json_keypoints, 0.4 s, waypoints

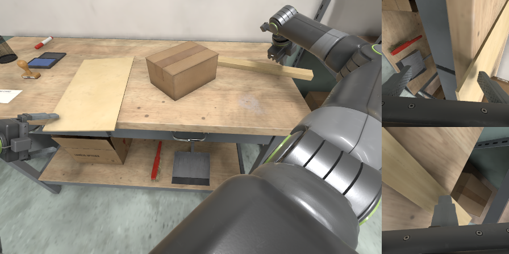R 374 -805 949, -5 -55 -83, -9 -83 55, 0. L 686 41 873, 29 -76 -58, 21 -54 81, 110. Camera 115 -56 1310, 50 -44 -75, -66 -75 0
{"right": {"points": [379.1, -738.5, 1049.3, 374.5, -796.5, 943.9, 372.7, -813.0, 954.9]}, "left": {"points": [652.0, 132.6, 942.4, 699.9, 6.0, 925.8, 672.9, 76.3, 819.9]}}

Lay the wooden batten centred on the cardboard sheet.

{"right": {"points": [392.8, -738.9, 1070.1, 416.8, -747.6, 948.3, 423.6, -808.7, 971.9]}, "left": {"points": [646.6, 139.9, 924.1, 691.6, 20.5, 936.7, 683.3, 42.2, 849.7]}}
